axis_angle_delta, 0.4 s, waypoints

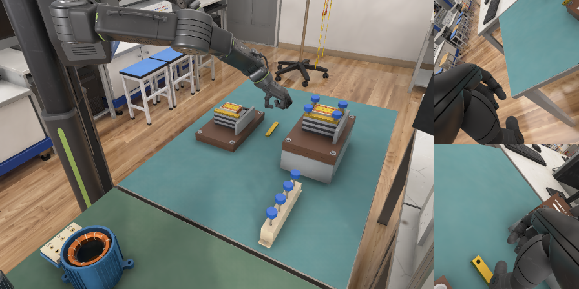R 649 -135 69, 1 3 -100, 95 -30 0, 16, tips 14 20 91, 14 59 91, 5 37 63, -8 33 56, -17 33 50. L 453 290 181, 0 0 -100, -93 38 0, 16, tips 14 -20 90, 14 -59 92, 5 -36 62, -8 -34 55, -18 -33 50. Base. Camera 354 -1074 617, 7 81 -58, 99 -11 -3

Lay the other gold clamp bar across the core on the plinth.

right position: 0.6 0.6 -4.7; rotation: -0.11 0.04 -0.99 18.2; gripper: 1.6; thumb: 0.0 0.0 0.0; index: 0.0 0.0 0.0; middle: 0.0 0.0 0.0; ring: 0.0 0.0 0.0; little: 0.0 0.0 -0.1
left position: 0.0 0.0 0.0; gripper: 1.5; thumb: 0.0 0.0 0.0; index: 0.0 0.1 0.0; middle: 0.0 0.0 0.0; ring: 0.0 0.0 0.0; little: 0.0 0.0 -0.1
base: 0.0 0.0 0.0
